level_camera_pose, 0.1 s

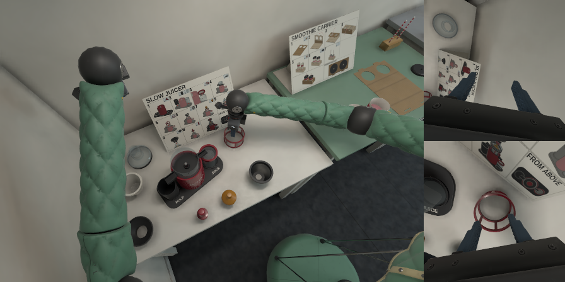R 65 865 522, 0 100 0, 28 0 96, 56. L -323 482 473, -32 77 55, -34 -64 69, 74. Base. Camera 972, -4 88 47, 100 5 0
R516716380500600500528500596056 L419621368468577555466436569074 B500500500

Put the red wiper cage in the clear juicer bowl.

R516723381500600500528500596056
